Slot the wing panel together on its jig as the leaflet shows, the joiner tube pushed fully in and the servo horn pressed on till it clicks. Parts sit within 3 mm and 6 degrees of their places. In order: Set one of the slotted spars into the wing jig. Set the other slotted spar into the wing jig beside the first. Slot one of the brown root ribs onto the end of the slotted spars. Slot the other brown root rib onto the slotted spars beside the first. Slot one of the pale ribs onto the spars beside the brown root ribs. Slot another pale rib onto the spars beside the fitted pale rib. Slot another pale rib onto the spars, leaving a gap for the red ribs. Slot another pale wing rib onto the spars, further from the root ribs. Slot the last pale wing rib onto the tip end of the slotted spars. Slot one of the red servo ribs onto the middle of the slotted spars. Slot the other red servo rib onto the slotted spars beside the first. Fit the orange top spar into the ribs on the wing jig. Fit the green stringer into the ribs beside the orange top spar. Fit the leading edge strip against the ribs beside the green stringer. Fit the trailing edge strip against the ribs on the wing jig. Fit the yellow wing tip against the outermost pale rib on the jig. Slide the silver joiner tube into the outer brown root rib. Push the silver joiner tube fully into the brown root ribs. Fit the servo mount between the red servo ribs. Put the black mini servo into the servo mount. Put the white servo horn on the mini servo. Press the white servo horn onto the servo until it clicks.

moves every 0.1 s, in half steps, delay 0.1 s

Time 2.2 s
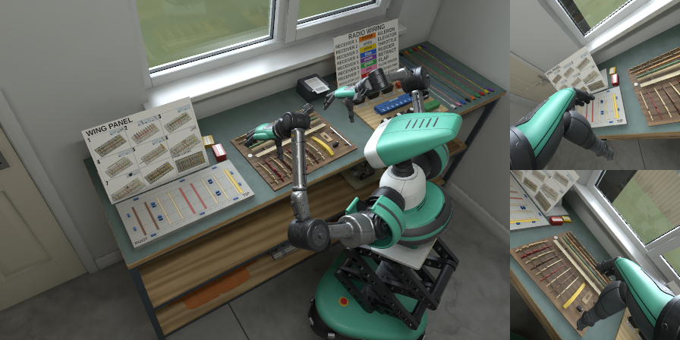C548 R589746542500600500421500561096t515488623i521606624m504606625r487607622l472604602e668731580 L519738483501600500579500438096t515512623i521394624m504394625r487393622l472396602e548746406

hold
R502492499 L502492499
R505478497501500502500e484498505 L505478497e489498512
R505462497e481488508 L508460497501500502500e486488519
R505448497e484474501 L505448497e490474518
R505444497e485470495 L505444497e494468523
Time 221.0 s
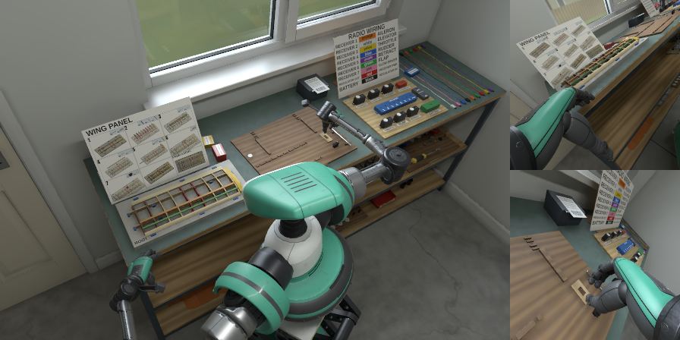C548 R591792573502600507561494579019t515530625i524563625m506564625r490540566l479539559e627748481 L429809404523593528511526404096t515512623i521394624m504394625r487393622l472396602e455750296

R553502530495540496500
R548506526497534497500
R539510520496528499500
R529512515498520499500
R516508508500512500500
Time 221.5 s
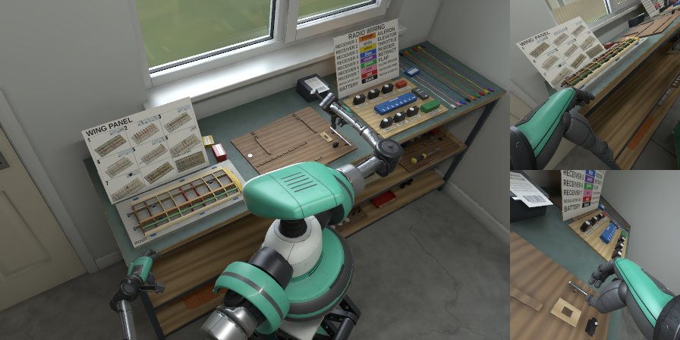C548 R601794579504600502580495560019t515530625i524563625m506564625r490540566l479539559e623747488 L429809404523593528511526404096t515512623i521394624m504394625r487393622l472396602e455750296

R508506503501506498500
R502502501
hold
hold
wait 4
R499516496501500503500e505508493
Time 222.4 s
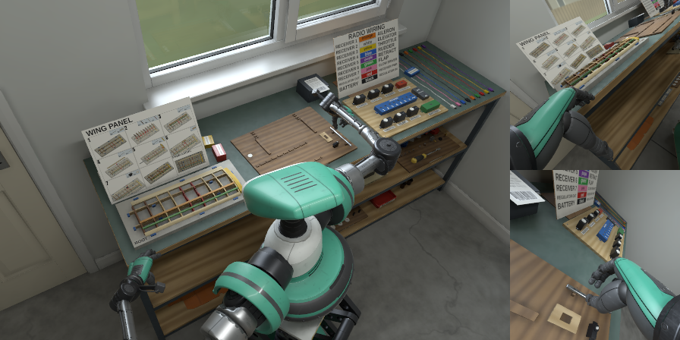C548 R603795580505600502582494556019t515530625i524563625m506564625r490540566l479539559e622747489 L429809404523593528511526404096t515512623i521394624m504394625r487393622l472396602e455750296

R498532493503500503500e505514493
R499540496e505506493
R501540498e500502500
R500532500
R500522500
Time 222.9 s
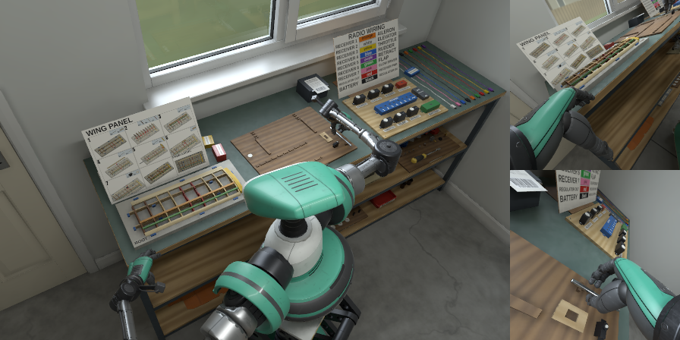C548 R603804579504600504582495556019t515530625i524563625m506564625r490540566l479539559e622748488 L429809404523593528511526404096t515512623i521394624m504394625r487393622l472396602e455750297

R500510500
hold
hold
Rt500504500i500497500m500498500
Rt500506500i500495500m500495500
Rt500506500i500495500
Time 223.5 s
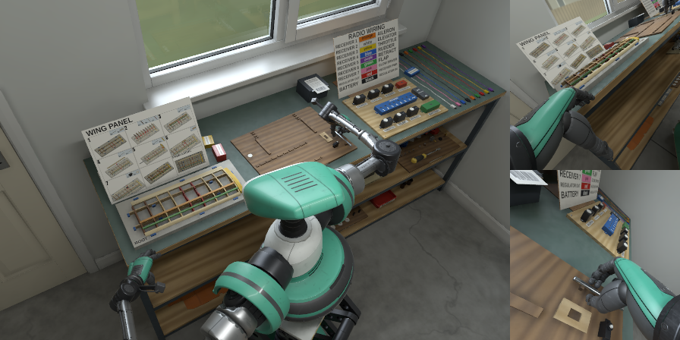C548 R603806579504600504582495556018t515531625i524563625m506564625r490540566l479539559e622748488 L429809404523593528511526404096t515512623i521394624m504394625r487393622l472396602e455750296

Rt500506500i500495500m500495500
Rt500506500i500495500m500495500
Rt500501499i500499500m500495500
Rt500506498i499497499m500499499
Rt501511496i499495498m500497498r500500498l500501498
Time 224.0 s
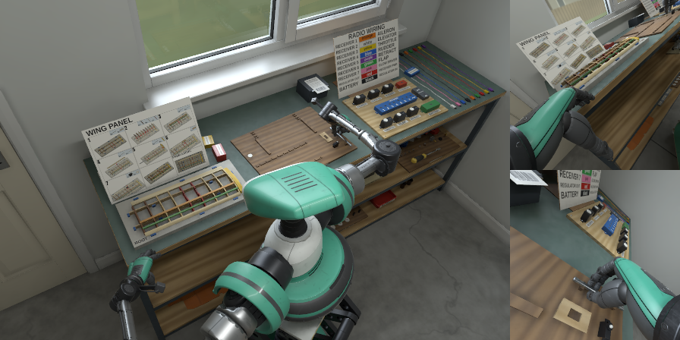C548 R603806579504600504582495556007t515536626i524558626m506558626r490540566l479539559e622748488 L429809404523593528511526404096t515512623i521394624m504394625r487393622l472396602e455750296

Rt501517494i499492497m500495496r500500497l501500497
Rm500494497
Rm499493497r500500497l501501497
Ri498492497r500500497l501501497
hold
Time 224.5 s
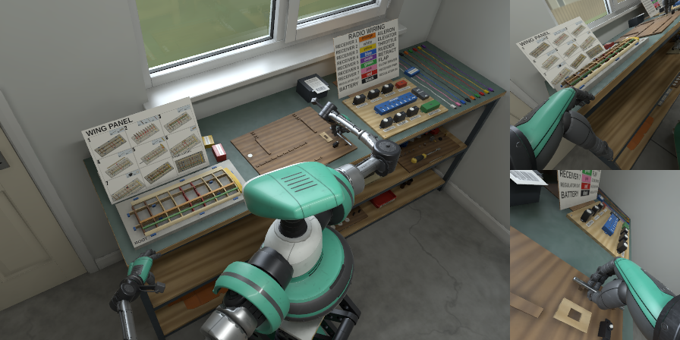C548 R603806579504600504583495556005t515538624i524557626m506558625r490540562l479540556e622748488 L429809404523593528511526404096t515512623i521394624m504394625r487393622l472396602e455750296

Rr500500497l500500498
R500496500
R500480500t502515495r500501497l500500498
R500460500
R500450500
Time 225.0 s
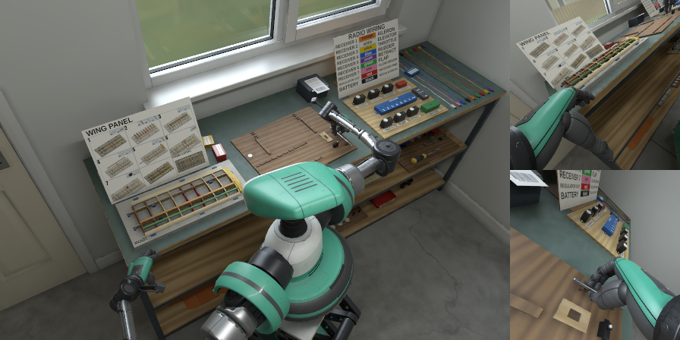C548 R603804579504600504583495556005t515538624i524557626m506558625r490540558l479540553e622748488 L429809404523593528511526404096t515512623i521394624m504394625r487393622l472396602e455750296

R501450498500502500500r500501499l500501499
R501462498
R500476500
R500488500r499501499l500501499
hold
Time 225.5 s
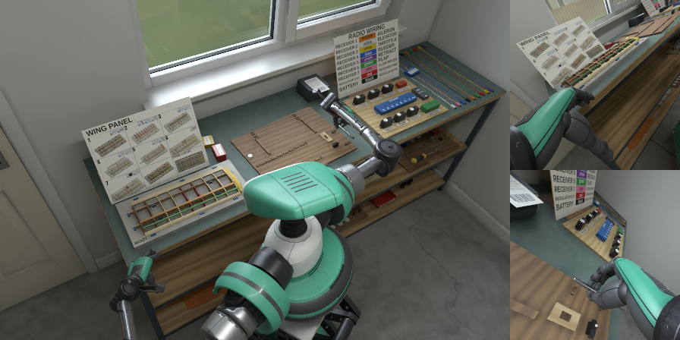C548 R603794579503600504583495556005t515538625i524557626m506558625r490541557l478541551e623747488 L429809404523593528511526404096t515512623i521394624m504394625r487393622l472396602e455750296

hold
hold
R475500487500494500500 L512508490
R448500473500488500500 L525516477
R424498458500484500500e505510491 L530526475
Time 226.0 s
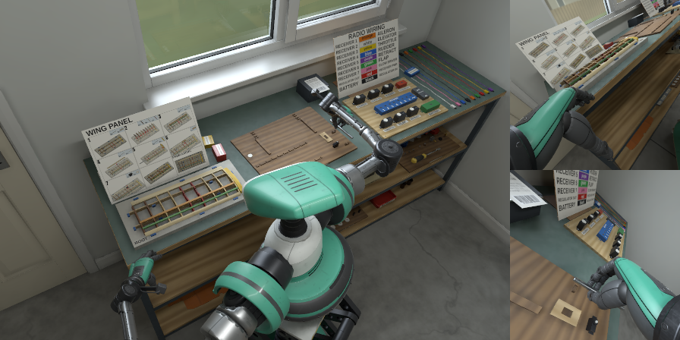C548 R599793577503600504581495558005t515538625i524557626m506558625r490542556l478542551e623747488 L431810403523593528511526404096t515512623i521394624m504394625r487393622l472396602e456749296

R407496450500480500500 L526532480
R398498447500478500500 L520540490
R398500447500478500500 L513544498
R399500445497478501500 L512548502
R399500445497478501500 L509548503
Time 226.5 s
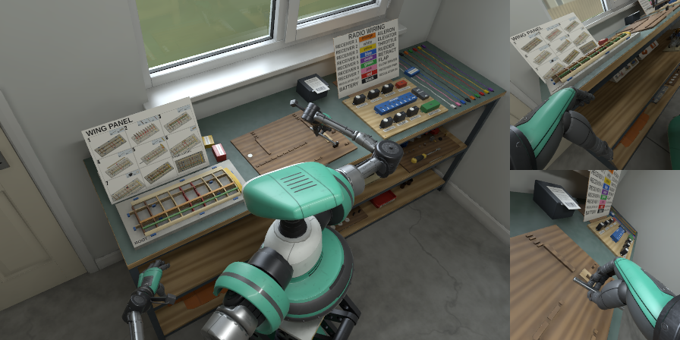C548 R576793563503600506569494572005t515538625i524557626m506558625r490542556l478542551e623748487 L436820400523593528512526404096t515512623i521394624m504394625r487393622l472396602e458749294

R398498447497478501500 L509546505
R398498447500478500500e473504535 L509548505
R398500447500478500500 L509546505
R399498445499478502500 L509546503
R399500445497478501500 L509548503
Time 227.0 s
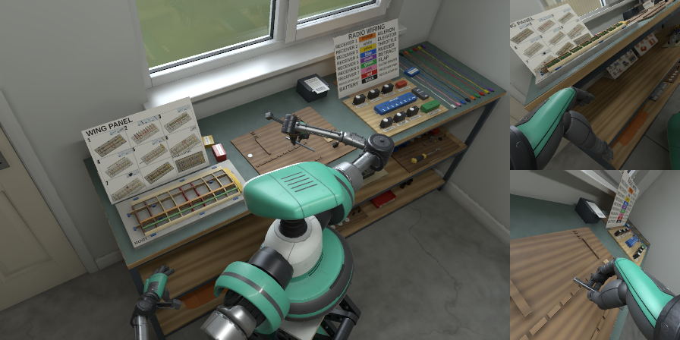C548 R550793548502600506554494584005t515538625i524557626m506558625r490542556l478542551e617747494 L438832401523593528512526404096t515512623i521394624m504394625r487393622l472396602e456754297

R399498445497478501500 L509546503
R401500445498478499500 L507538505
R401500445500478500500 L506528502
R399498445499478502500 L504514501
R399498443499478502500
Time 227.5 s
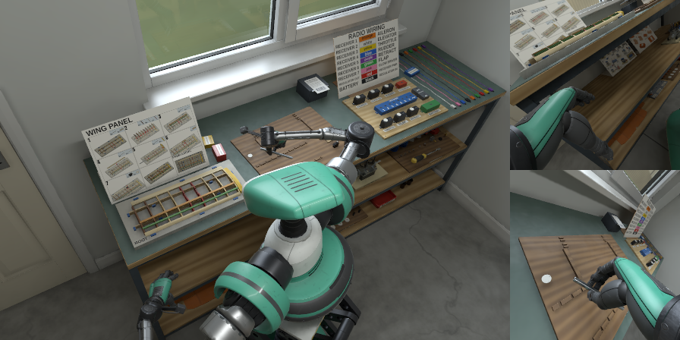C548 R524792533501600506536494593005t515538625i524557626m506558625r490542556l478542551e602744507 L440842402523593528512526404096t515512623i521394624m504394625r487393622l472396602e454761300

R402498442498478499500
R402498442500478500500e409484535
R402498442499478502500
R404498442499478502500
R404500440498478499500
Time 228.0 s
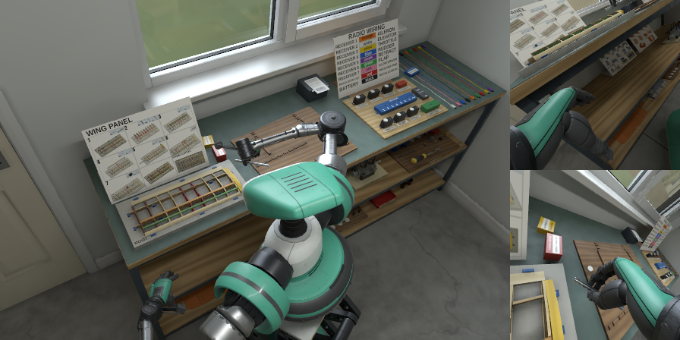C548 R496792515500600506515494599005t515538625i524557626m506558625r490542556l478542551e572741517 L440843402523593528512526404096t515512623i521394624m504394625r487393622l472396602e454761300

R403500440500478500500 L500500500
R403498438499478502500e401492498
R406498437499478502500e403490491
R406498437499478502500e404492483
R405496438499478502500e408494478
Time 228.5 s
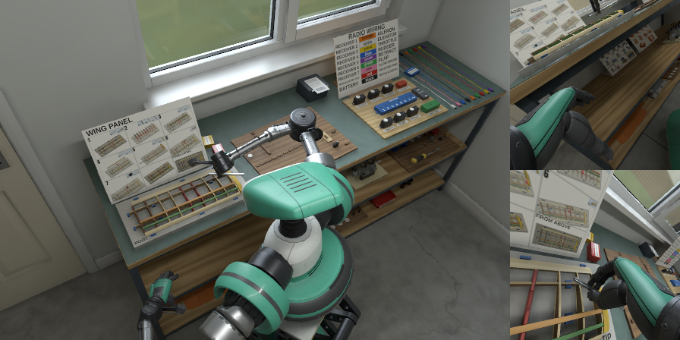C548 R474792500499600506497494600005t515538625i524557626m506558625r490542556l478542551e551739516 L440843402523593528512526404096t515512623i521394624m504394625r487393622l472396602e454761300

R405498438500478500500e410496472
R406500437500478500500e414500467
R406498437499478502500e417498460
R406498437499478502500e423498455
R405498438501478503500e423500449
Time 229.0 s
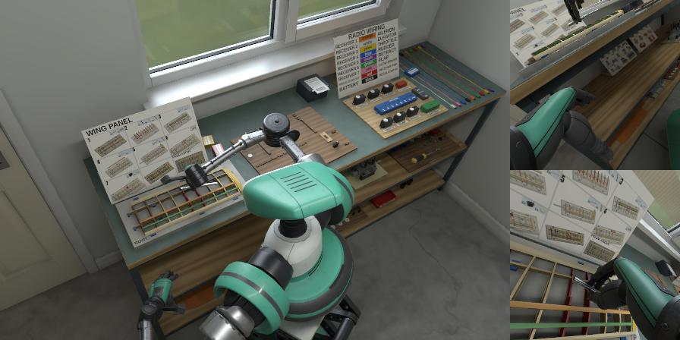C548 R449792483499600505478495597005t515538625i524557626m506558625r490542556l478542551e527738507 L440843402523593528512526404096t515512623i521394624m504394625r487393622l472396602e454761300

R405498438501478503500e430500447
R407500439499478502500e432500442
R405498438499478502500
R407496439501478503500
R412498443501478503500
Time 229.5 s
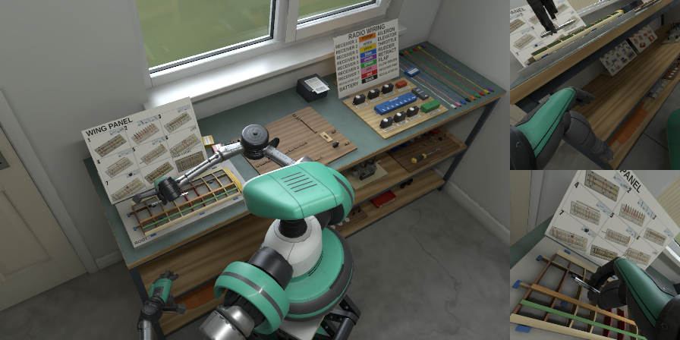C548 R425792465498600505459495591005t515538625i524557625m506558625r490542556l478542551e508738491 L440843402523593528512526404096t515512623i521394624m504394625r487393622l472396602e454761300

R433498457499484502500
R455498471499490502500
R473498486499494502500
R486500493
R494500498502498501500
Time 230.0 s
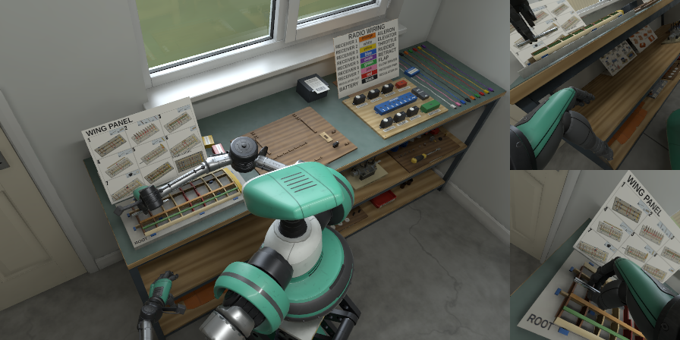C548 R411791456497600504449495586005t515538625i524557625m506558625r490542556l478542551e499740478 L440843402523593528512526404096t515512623i521394624m504394625r487393622l472396602e454761300

hold
hold
R501498503499500502500
hold
hold
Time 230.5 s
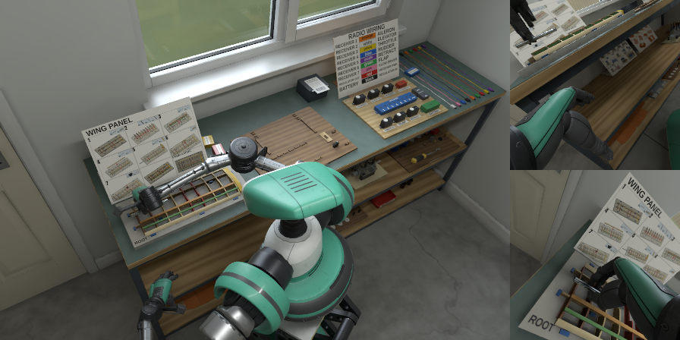C548 R411791455496600505449494586005t515538625i524557625m506558625r490542556l478542551e499740477 L440843402523593528512526404096t515512623i521394624m504394625r487393622l472396602e454761300

B500501500
B504508500
B510521500
L496502499500500500500 B518535499
B522545498
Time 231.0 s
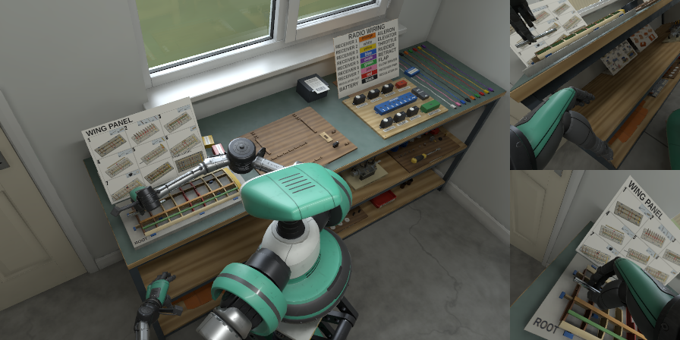C548 R405791452495600504449494586005t515538625i524557625m506558625r490542556l478542551e492740473 L434842399522594527511525404096t515512623i521394624m504394625r487393622l472396602e447761295

B525550498
B523548499
L502496501 B520539499
B513527499
B506512500
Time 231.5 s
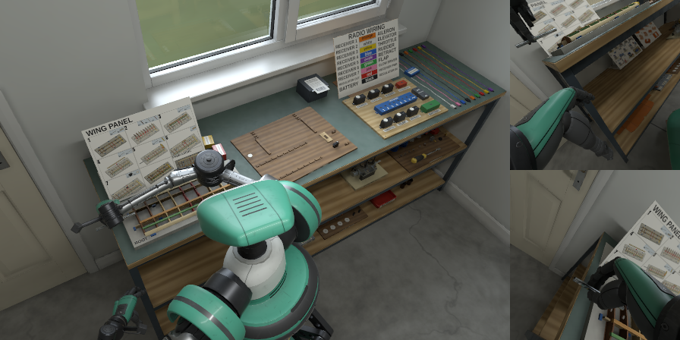C548 R383792439497600505449494586005t515538625i524557625m506558625r490542556l478542551e473740462 L412843386523593528511526404096t515512623i521394624m504394625r487393622l472396602e428761285

Rt503515495i498491497r500501500
hold
hold
hold
R495502496
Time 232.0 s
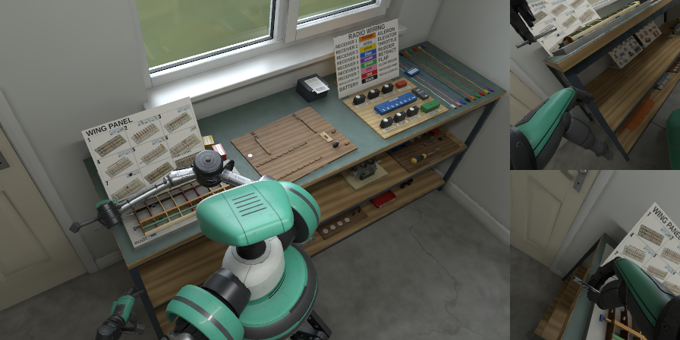C548 R383791439496600505449494586005t515537625i523557626m506558625r490543556l478542551e470740460 L412843386523593528511526404096t515512623i521394624m504394625r487393622l472396602e425761283

hold
hold
hold
hold
hold
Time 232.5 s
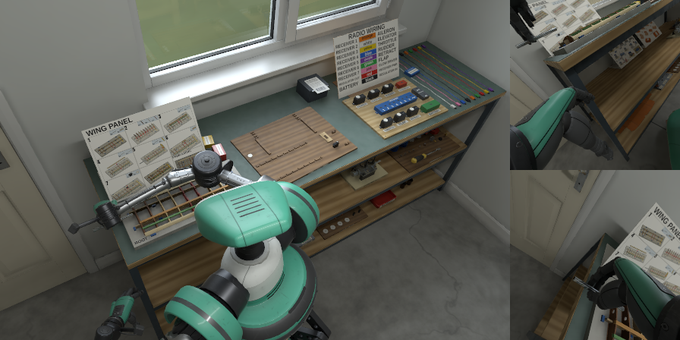C548 R382791439496600505449494586005t515537625i523557626m506558625r490543556l478542551e470740460 L411843386523593528511526404096t515512623i521394624m504394625r487393622l472396602e425761283

R499520502
R499538504501500498500
R499544504
R499538504
R499526504
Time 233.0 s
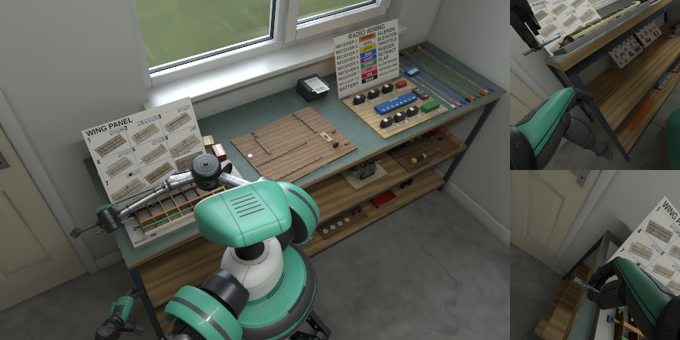C548 R382799439497600505449494586005t515537625i523557626m506558625r490543556l478542551e470743460 L411843386523593528511526404096t515512623i521394624m504394625r487393622l472396602e425761283

R499514502
R500504500
hold
Rt501514495
R500500500
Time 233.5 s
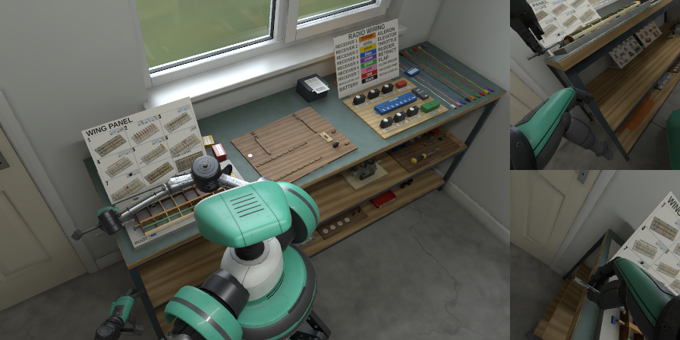C548 R382801440497600505449494586005t515537625i523557626m506558625r490543556l478542551e470745460 L411843386523593528511526404096t515512623i521394624m504394625r487393622l472396602e425761283

hold
hold
hold
R506502502
R511506504
R511508504499500502500
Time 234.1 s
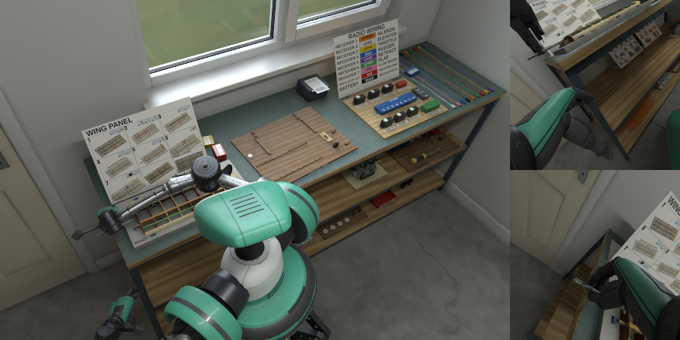C548 R382802440497600505449494586005t515537625i523557626m506558625r490543556l478542551e470746461 L411843386523593528511526404096t515512623i521394624m504394625r487393622l472396602e425761283

R508506503
hold
hold
hold
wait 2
R503498503
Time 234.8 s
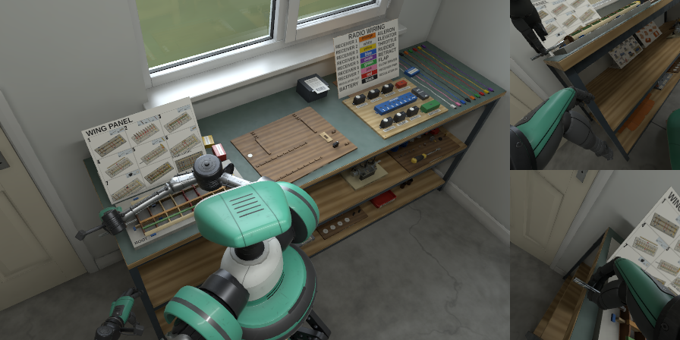C548 R383803441496600505449494586005t515537625i523557626m506558625r490543556l478542551e471746462 L411843386523593528511526404096t515512623i521394624m504394625r487393622l472396602e425761283

R507498505
R509498505499502502500
R507498505
R505500504
hold
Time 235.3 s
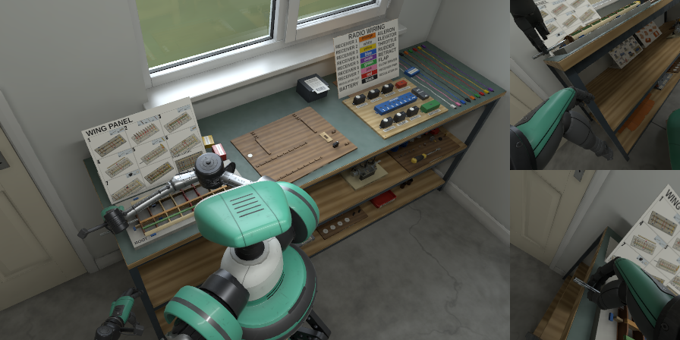C548 R385803442495600504450494586005t515537625i523557626m506558625r490543556l478542551e472746464 L411843386523593528511526404096t515512623i521394624m504394625r487393622l472396602e425761283

hold
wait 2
R509498505
R519498511e510490519
R528498516
R534500518
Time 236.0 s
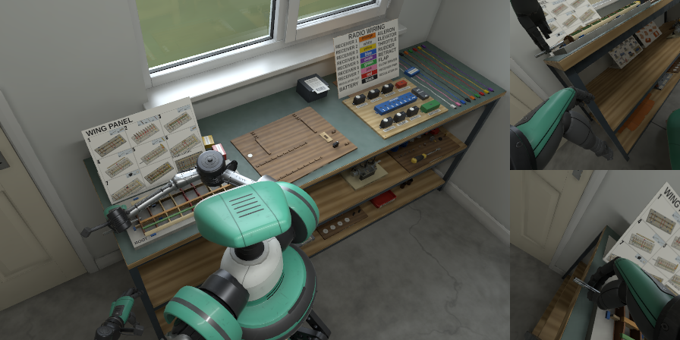C548 R388803443495600504450494586005t515537625i523557626m506558625r490543556l478542551e473745466 L411843386523593528511526404096t515512623i521394624m504394625r487393622l472396602e425761283

R534500518
R530498517501500498500
R523498512
R514498507
R507500505
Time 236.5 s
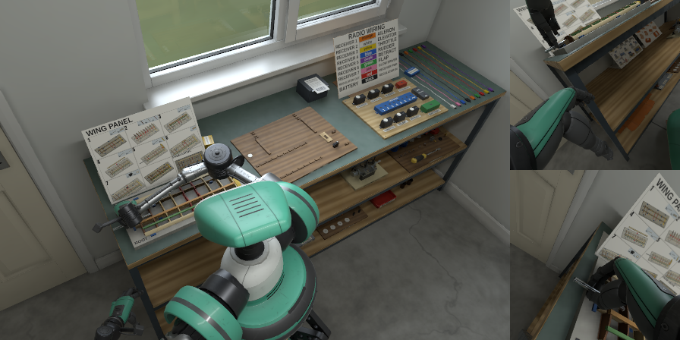C548 R395803448496600505450494586005t515537625i523557626m506558625r490543556l478542551e478744473 L411843386523593528511526404096t515512623i521394624m504394625r487393622l472396602e425761283

hold
hold
hold
hold
R506500502
R509500505
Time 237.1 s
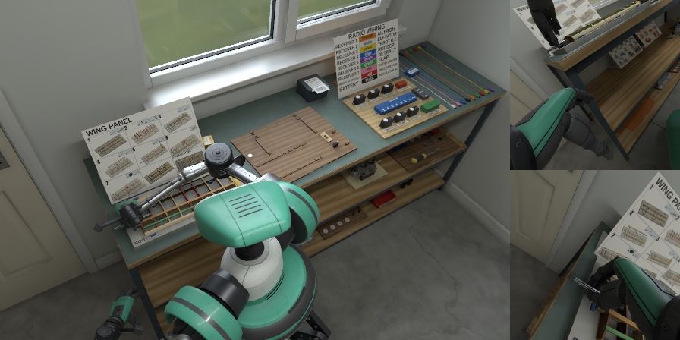C548 R395803448496600505450494586005t515537625i523557626m506558625r490543556l478542551e479744474 L411843386523593528511526404096t515512623i521394624m504394625r487393622l472396602e425761283

R510500508
R511500506t502511497i499493498m500495498
Rt500504499i500498499m500498499
Rt500499500i500501500m500501500
Rt500499500i500502500m500502500
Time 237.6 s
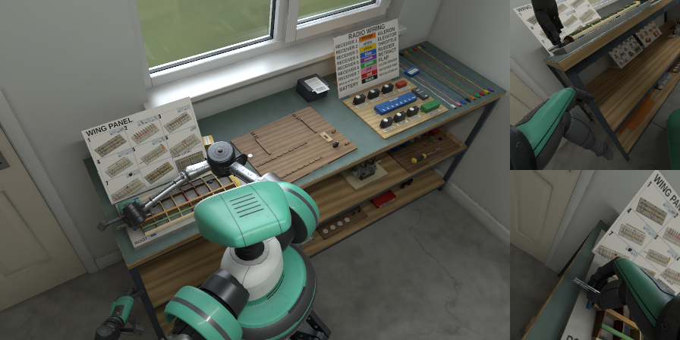C548 R397803449496600505450494586007t515536625i524557626m506558625r490543556l478542551e481745476 L411843386523593528511526404096t515512623i521394624m504394625r487393622l472396602e425761283

Rt500499500i500502500m500502500
Rt500498500i500502500m500503500
Rt500496500i500504500m500504500
Rm500502500r500499501l500499501
Rr500498504
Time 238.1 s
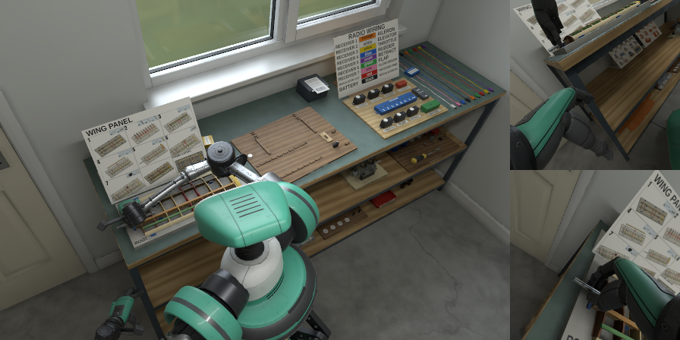C548 R397803449496600505450494586014t515533625i524561626m506562625r490543556l478542551e481745476 L411843386523593528511526404096t515512623i521394624m504394625r487393622l472396602e425761283

Rt500497500
R498498499r500500502l500500501
R481498489r500500501l501500501
R462500476t500498500l501500501
R448500467t501500500r500500502l501498503e460500450
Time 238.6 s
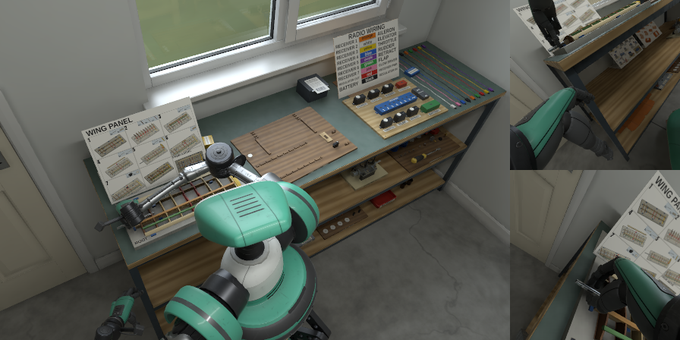C548 R394803447496600505450494586017t515530625i524563626m506562625r490541560l478541552e478745472 L411843386523593528511526404096t515512623i521394624m504394625r487393622l472396602e425761283

R444498466t500501500r500499503
R451496466r500498503l500499505
R467500467r500499503
R492500474
R514500486r500500502l501500502
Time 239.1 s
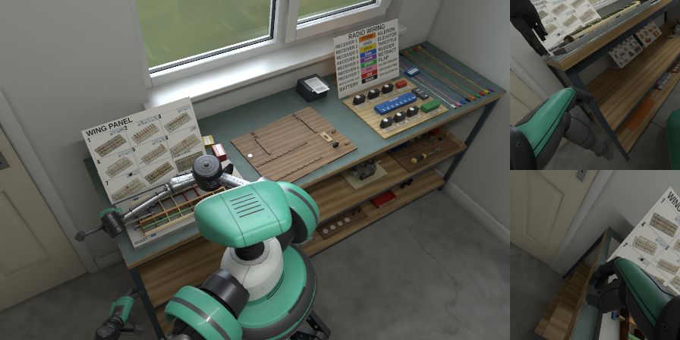C548 R384803438496600505450494586017t515531625i524563626m506562625r490540564l478539558e470746460 L411843386523593528511526404096t515512623i521394624m504394625r487393622l472396602e425761283

R531498502499500502500r500500502
R537498515
R534500518r500501501l500500501
R526500516e517492525
R521500512
